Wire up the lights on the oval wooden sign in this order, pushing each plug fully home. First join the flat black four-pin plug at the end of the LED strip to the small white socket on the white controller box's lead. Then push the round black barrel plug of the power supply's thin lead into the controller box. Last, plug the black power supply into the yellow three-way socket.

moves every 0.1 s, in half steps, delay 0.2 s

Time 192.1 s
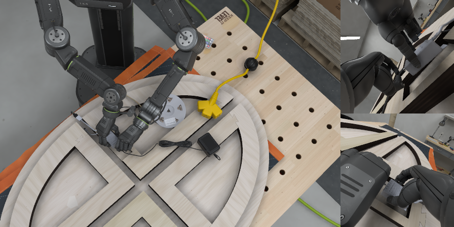C567 R465895387524594477432499426034t514515605i520562605m505561605r491536547l482535542e413844465 L474895376477577440562559552000t514470590i516455592m506463553r491464547l482465543e537839467

L490500510
Rt501533489m500485494 L492500510
Lt503489494
hold
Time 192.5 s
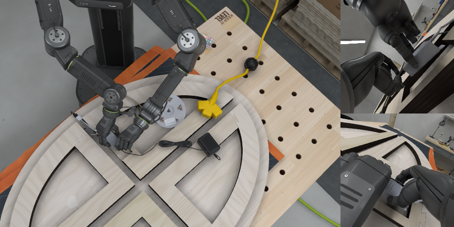C567 R465895387524594477432499426034t514515605i520562605m505561605r491536547l482535542e413844465 L474895376473571435560565547000t514470590i516455592m506463553r491464547l482465543e538841468

hold
hold
hold
hold
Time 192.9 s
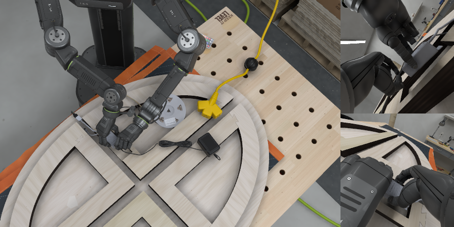C567 R465895387524594477432499426034t512515604i520562605m506561605r491536547l482535542e413844465 L473895377473571435560565547000t515470590i516455592m506463553r491464547l482465543e538841468

L496496502
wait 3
L500498504
L502498506
hold
